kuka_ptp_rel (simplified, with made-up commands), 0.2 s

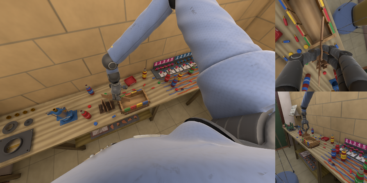R joints 102 12 -127 118 -51 -5 34, 564 31 1007, -1 5 -100, -92 40 3, 0, tips 0 -12 176, 15 10 178, -15 10 178. Torso joints 922. Base. Head -15 57. Camera 126 -21 1724, 52 -14 -84, -26 -97 0

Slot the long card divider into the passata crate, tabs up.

PTP_REL {A1 -1.60, A2 4.88, A3 1.14, A4 0.92, A5 -2.20, A6 -0.66, A7 -11.39}
SET_torso({t1 1.0})
